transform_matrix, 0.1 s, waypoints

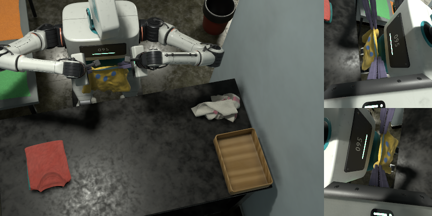R 228 -71 265, -47 20 -86, 88 7 -47, 3. L 215 73 263, -39 -47 -79, -87 -8 48, 2. Base. Camera 1182 7 1882, -41 12 -90, 13 99 7
right matrix: 0.033 0.882 -0.471 0.228 0.978 0.070 0.199 -0.071 0.208 -0.467 -0.860 0.265; gripper: 0.003
left matrix: 0.287 -0.875 -0.390 0.215 -0.877 -0.077 -0.474 0.073 0.385 0.478 -0.789 0.263; gripper: 0.002
base: 0.000 0.000 0.000

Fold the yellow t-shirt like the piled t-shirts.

right matrix: 0.032 0.881 -0.472 0.229 0.978 0.070 0.198 -0.071 0.208 -0.467 -0.859 0.265; gripper: 0.000
left matrix: 0.287 -0.875 -0.391 0.216 -0.878 -0.076 -0.473 0.073 0.384 0.479 -0.790 0.263; gripper: 0.000
